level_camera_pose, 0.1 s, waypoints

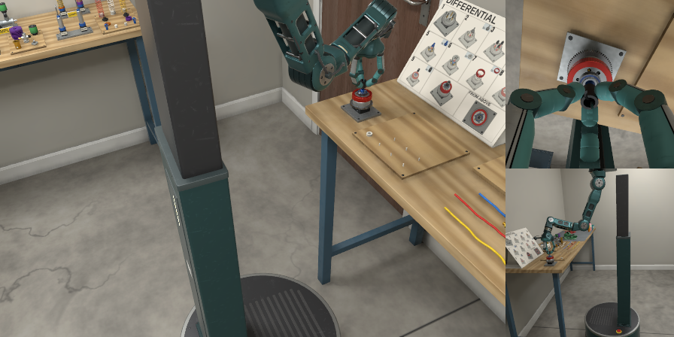R 278 734 1297, 0 100 0, 20 0 -98, 13, tips 0 -15 152, 13 7 152, -13 7 152. Base. Camera 830, -4 63 78, 100 6 0
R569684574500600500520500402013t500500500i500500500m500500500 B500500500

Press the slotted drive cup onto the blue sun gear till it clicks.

R569686574500600500521500402001t500507497i489494494m511494494
